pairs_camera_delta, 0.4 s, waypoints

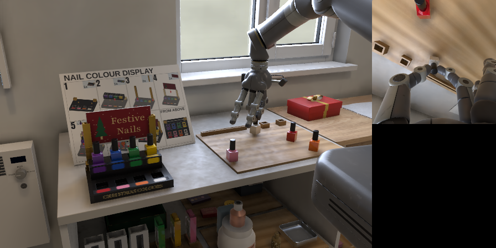R 260 -31 1172, 2 94 34, -62 28 -73, 10, tips 0 -17 175, 30 117 163, 0 16 178, -30 117 163. Camera 1260, -1 -94 -34

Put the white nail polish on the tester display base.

position x=-40 y=-7 z=-62 rotation rx=+0.4 ry=+1.2 rz=+0.7 grip=-10 thumb thumb_x=+0 thumb_y=+25 thumb_z=-13 index index_x=+0 index_y=-13 index_z=+9 middle middle_x=+0 middle_y=-40 middle_z=-23 ring ring_x=+0 ring_y=-13 ring_z=+9
